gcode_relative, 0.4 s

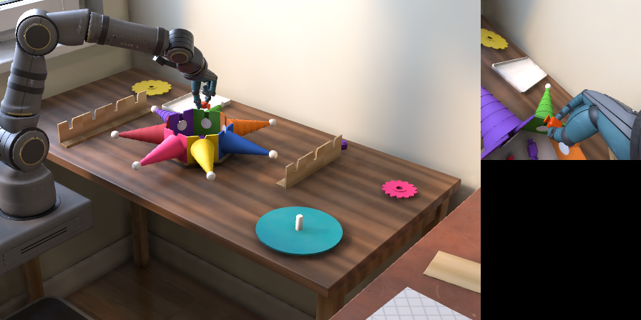R 483 -175 107, 2 10 -99, 100 0 2, 6, tips 13 25 104, 14 51 105, 6 37 53. Base. Camera -764 -1356 844, 68 57 -46, 65 -76 1

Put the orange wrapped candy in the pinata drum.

G91 G1 X-44.9 Y-46.5 Z-47.9 A-1.8 B3.9 C0.1 S0.0
